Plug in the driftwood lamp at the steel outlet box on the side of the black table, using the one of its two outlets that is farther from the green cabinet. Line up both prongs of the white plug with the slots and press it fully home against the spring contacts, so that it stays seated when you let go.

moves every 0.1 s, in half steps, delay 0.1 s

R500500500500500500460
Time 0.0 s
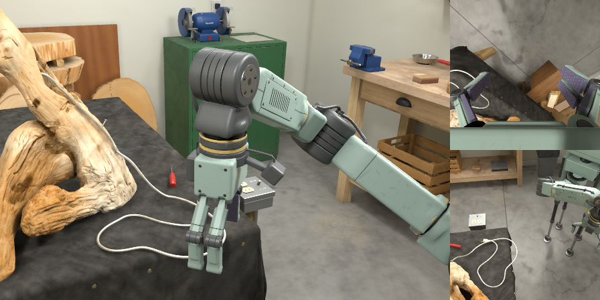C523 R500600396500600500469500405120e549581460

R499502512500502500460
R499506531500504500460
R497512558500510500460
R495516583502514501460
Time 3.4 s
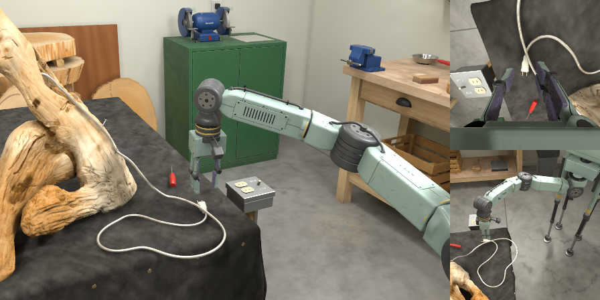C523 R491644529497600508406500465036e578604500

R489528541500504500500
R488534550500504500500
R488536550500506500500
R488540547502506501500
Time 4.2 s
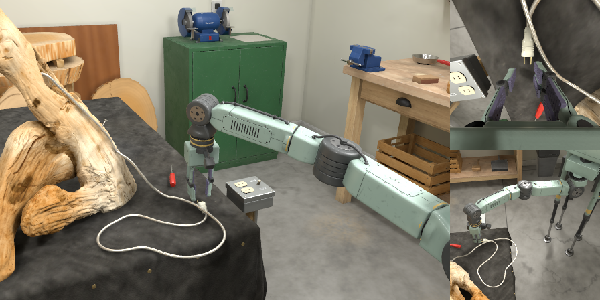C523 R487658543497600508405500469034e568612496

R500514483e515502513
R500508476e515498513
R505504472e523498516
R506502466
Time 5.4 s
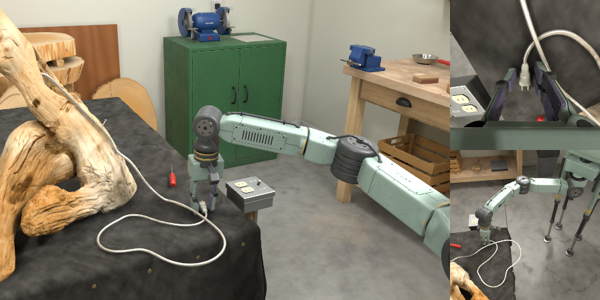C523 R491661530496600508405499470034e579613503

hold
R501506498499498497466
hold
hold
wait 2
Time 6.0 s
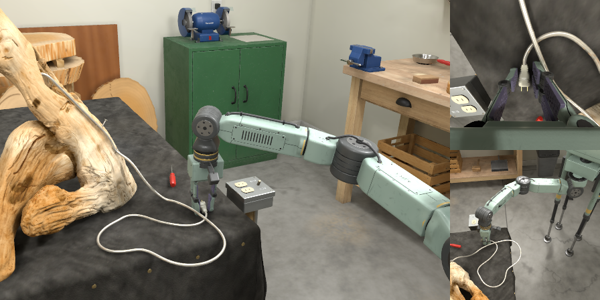C523 R490661529497600508405499469021e579613502

hold
hold
hold
hold
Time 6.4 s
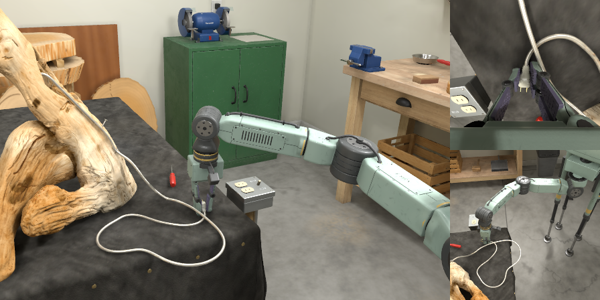C523 R490661529497600508405499469018e579613502

hold
hold
hold
R502494501
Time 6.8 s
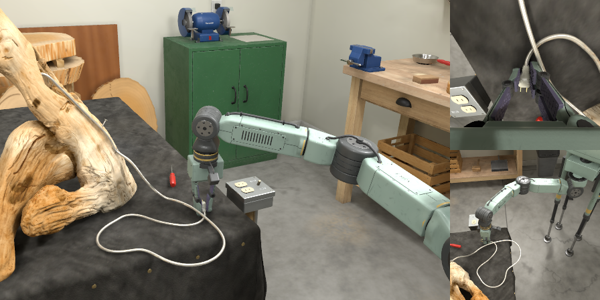C523 R490661529497600508405499469018e579613502

R502478501
R501452503
R502432504502504501500
R502416504509524508500e511450495
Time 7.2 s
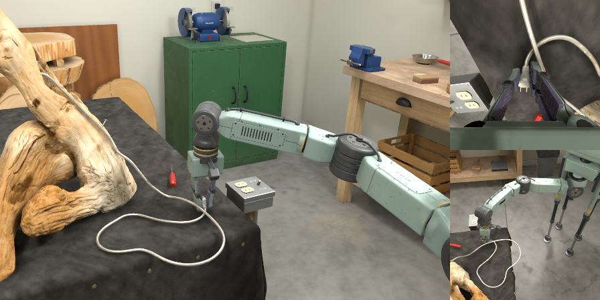C523 R491654530497600508405500469018e578609501

R506408506516546516500
R510412509519558522500
R513424513518560527500
R516436516517560528500e546464507
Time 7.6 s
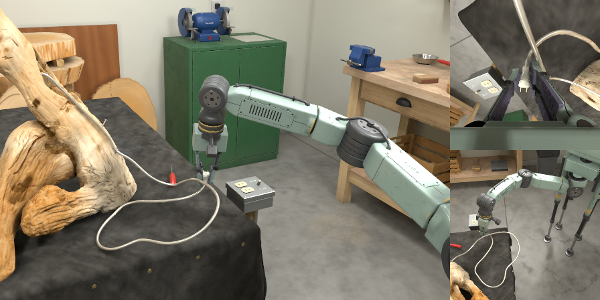C523 R492635531490597522401489502018e586599502

R518438517516562533500e547464505
R519446518514562536500e549472506
R522454522513560538500e550480508
R524462521512556539500e553484507
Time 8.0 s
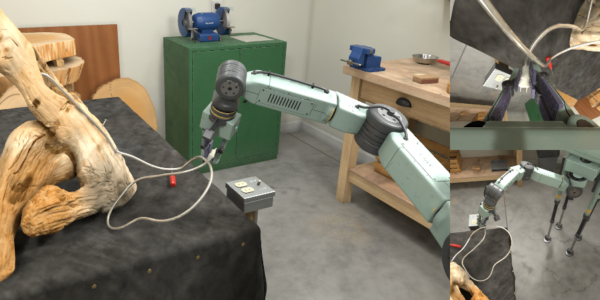C523 R496623535481589540417463542018e596592503

R524466521511554544500e551498510
R526470522509552547500e544524517
R528474523508552549500e543532519
R528482523506548548500e543526515
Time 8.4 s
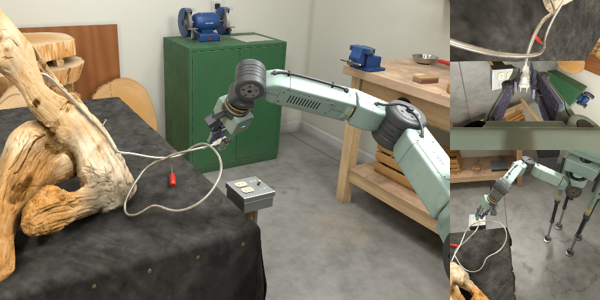C523 R502616540472578556456437564018e607596507

R524486521506540545500e536534515
R521490519505534542500e521562519
R516494516504528537500e487616523
R516496516503528538500e457666517
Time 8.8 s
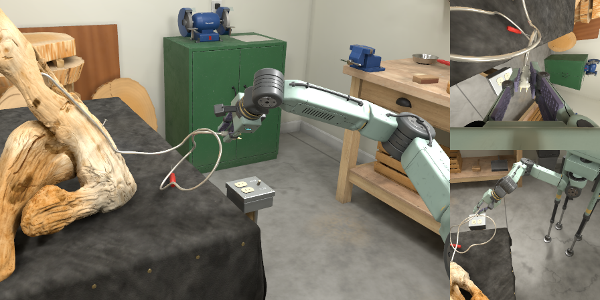C523 R507612544466565568497427569018e611610511

R519500518501528542500
R523502520502530547500e436678476
R524504521504532555500e422684452
R525516524503534560500e421678427
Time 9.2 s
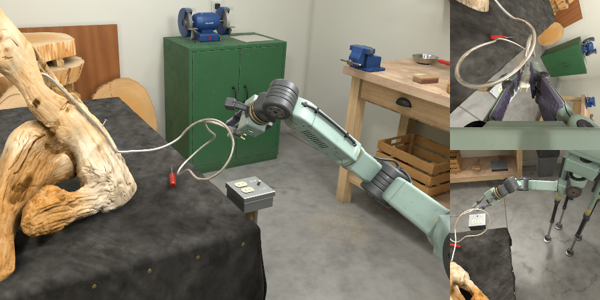C523 R511612548460553575535433566018e598648507

R528518523502532564500e420664405
R527520521501528563500e417644386
R521526519501524563500e414624367
R518530517500520558500e418598360
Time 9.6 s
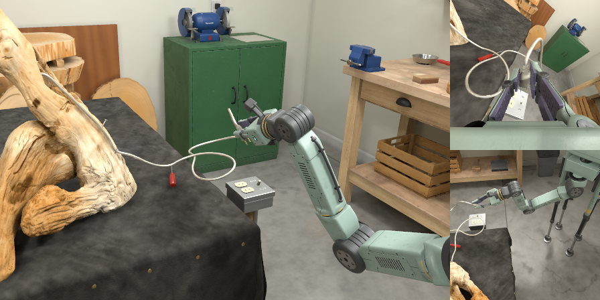C523 R517616553457534584574461554018e580679483

R515532513501516552500e426570363
R514534512500512550500e431552362
R510538509500510550500e436534365
R509544508498508549500e443520370
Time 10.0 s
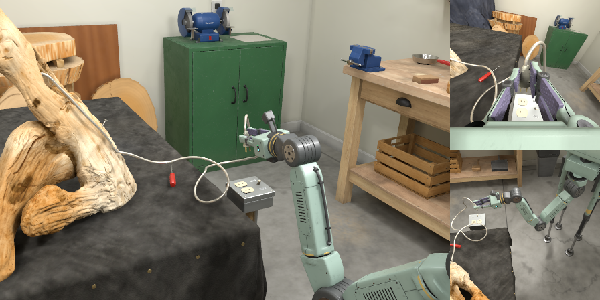C523 R522623556455518588588494546018e566690456

R506552506499506548500e453510377
R504570505504502522500e481516400
R502590504515500486500e515530431
R501586503518498469500e529532457
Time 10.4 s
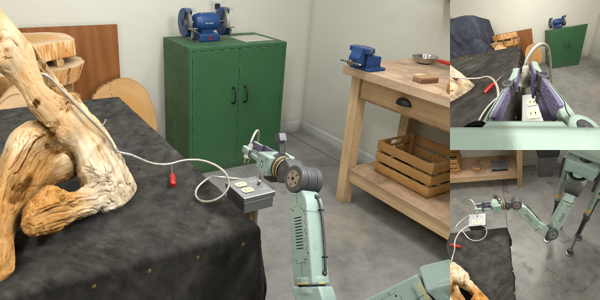C523 R524636558455506589589513544018e563694435

R500568500515498471500e526524469
R498544499508500481500e513512480
R497524501503500492500e505504486
R497512501e498500492
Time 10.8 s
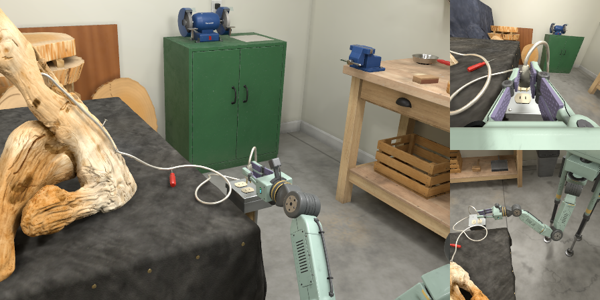C523 R524649558456505589589493545018e566698430

R500506500e498500496
Re499502497
R500500500501500498500
hold
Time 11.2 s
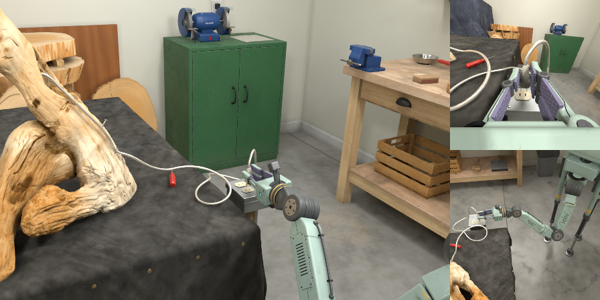C523 R524651558455505589589493545018e566698430

hold
hold
R500506500505500503500e506504492
R502510501508500506500e512508486
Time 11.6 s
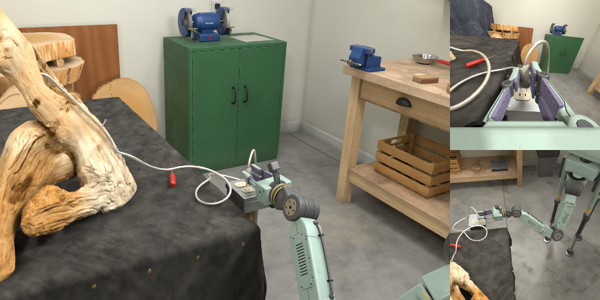C523 R524651558455504589589492545018e567698429

R502514501508500506500e512510486
R502514501e508508488
R500512500503502502500e506504492
R500508500e502502494
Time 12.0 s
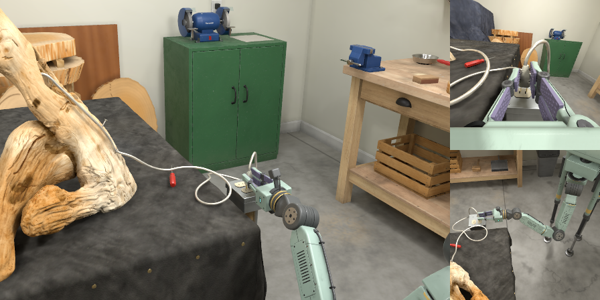C523 R524654558455499590589493544018e569700427

R497506498500500500500e497498493
R495504497e490494491
R493504496e485490490
R493506496e485490490
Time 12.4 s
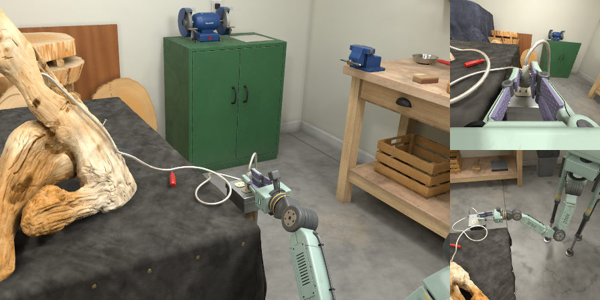C523 R524654558456498590589492544018e568699425

R492506494
R493504496
R494500494
R497500493
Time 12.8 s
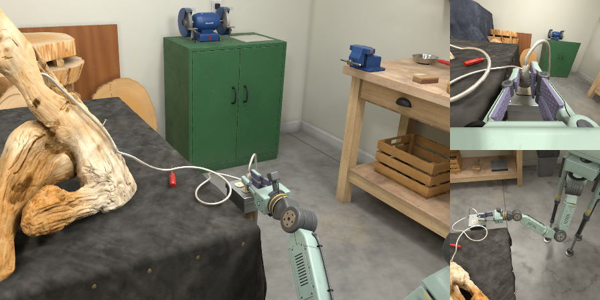C523 R524655557456499590590492544018e567699424

R499500494494498501500
R501502496493498500500
R500506500491500496500
R499512504489500495500
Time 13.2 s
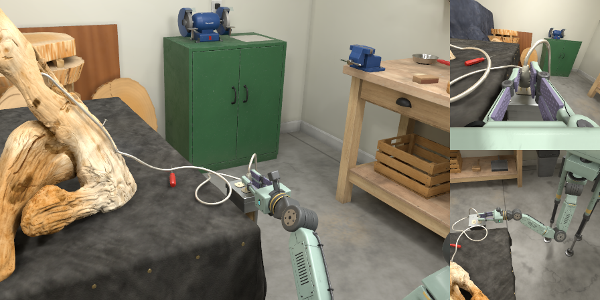C523 R524655558456501590589493544018e566698425

hold
hold
R499516502
R499522502497500498500
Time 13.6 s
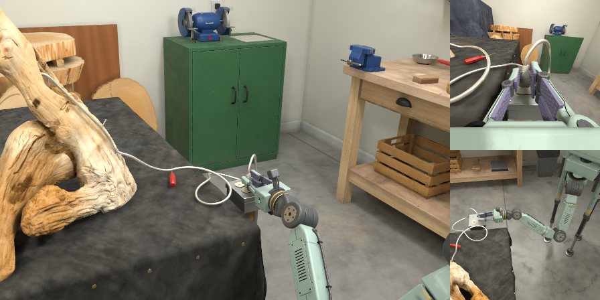C523 R524655558456503590589493545018e564697425

R499528502495500497500
R499528502493500496500
R498534503
R498540503492500494500
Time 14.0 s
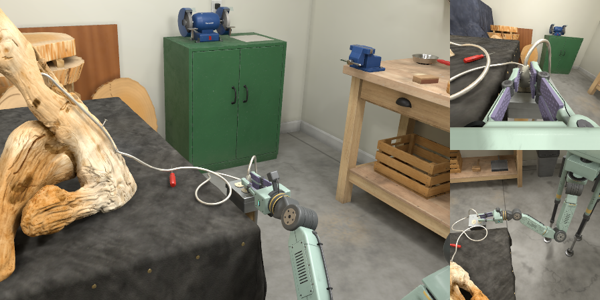C523 R524657558456503590589493544018e565698424

R498544503489500495500
R497550505486500493500
R497550505
R497540505
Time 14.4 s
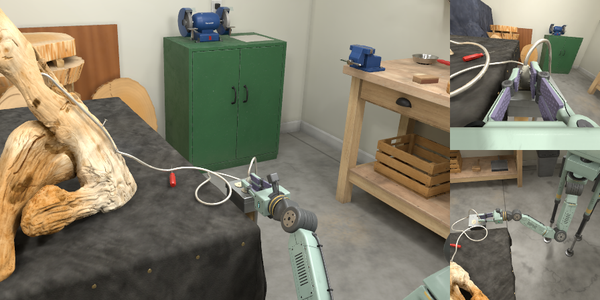C523 R524658558456503590589493544018e566698424

R498532503489498495500
R498522503491498496500
R499512502495500497500
R499502502497500498500
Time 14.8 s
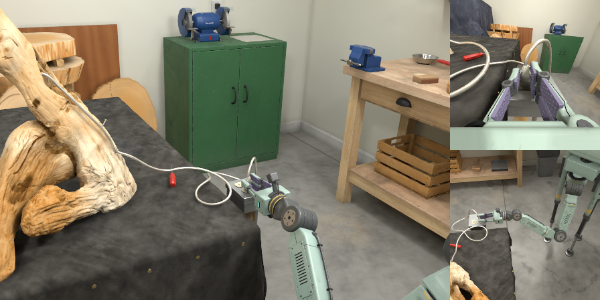C523 R524658558456504590589493544018e565698424

R500496500498500499500
R500492500
R500490500
hold
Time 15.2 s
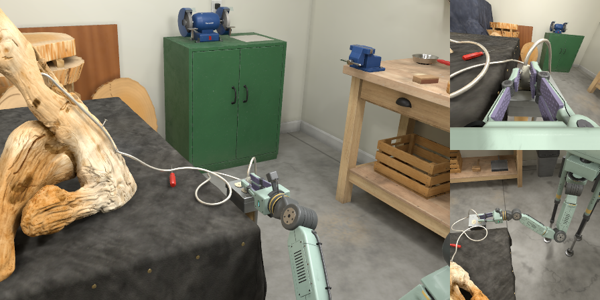C523 R524658558456506589589493545018e564697424

hold
hold
R501496498503500502520
R501500498
hold
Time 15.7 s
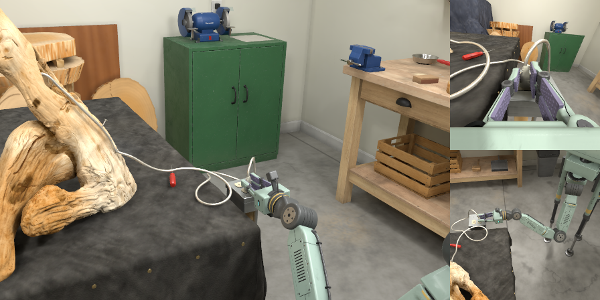C523 R524656558456504590589493545023e564697424

R500510500
R505504489
R513498477
R520492463e521516480
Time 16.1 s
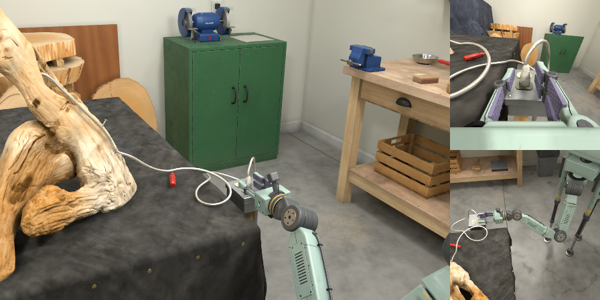C523 R525657556456504590589493544038e566698422

R525484452e515510467
R527476446e499496458
R528470444e496494459
R527466449498500499500e500496468
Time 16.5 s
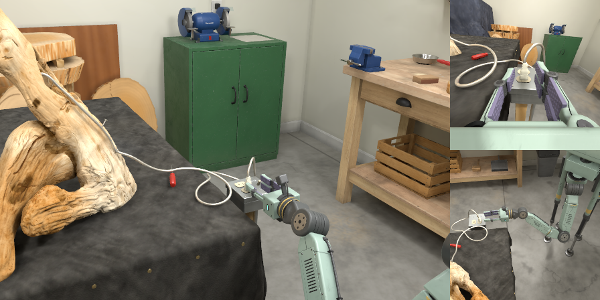C523 R530653546456504589589493545038e568699414

R524464454
R519468465
R513478477
R505488489
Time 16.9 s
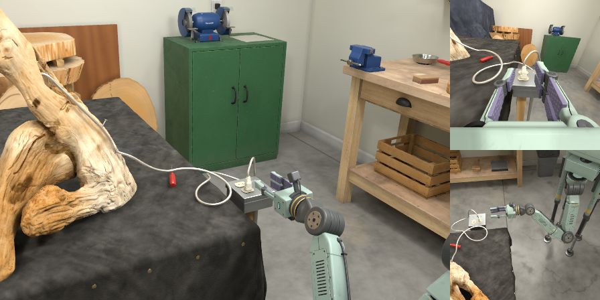C523 R535646537456505589589493545038e568698410

hold
hold
hold
hold
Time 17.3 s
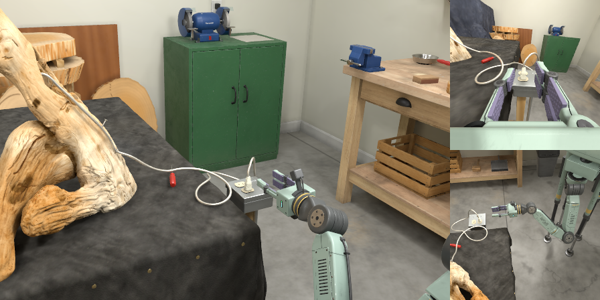C523 R535645536456505589589493545038e567698410

hold
hold
hold
hold
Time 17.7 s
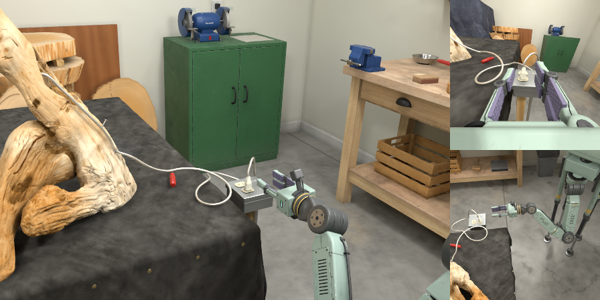C523 R535645536456505589589493545038e567698410

hold
hold
hold
hold
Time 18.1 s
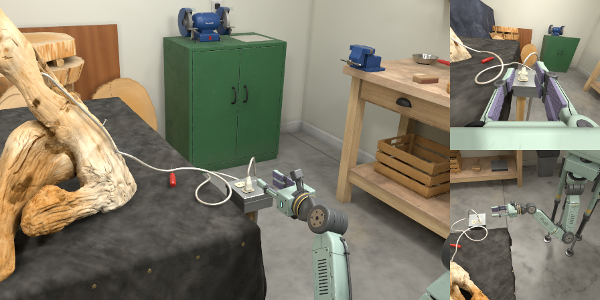C523 R535645536456505589589493545038e567698410

done
